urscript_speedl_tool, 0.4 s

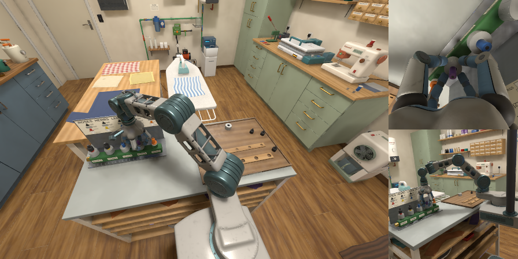R -297 605 483, 0 100 0, -14 0 99, 39, tips 0 -30 156, 29 0 157, 0 29 157, -29 0 157. Base. Head -13 46. Camera 704, 0 72 70, 100 0 0

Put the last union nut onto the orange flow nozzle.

speedl(in_tool([-0.012, 0.000, -0.137, 0.00, 0.00, 0.00]), a=5)
rq_move(175)
set_thumb([0.000, -0.009, 0.003])
set_index([0.013, 0.000, 0.000])
set_middle([0.000, 0.012, 0.000])
set_ring([-0.012, 0.000, 0.000])
set_base([0.000, 0.000, 0.000])
set_head([0.00, 0.00])
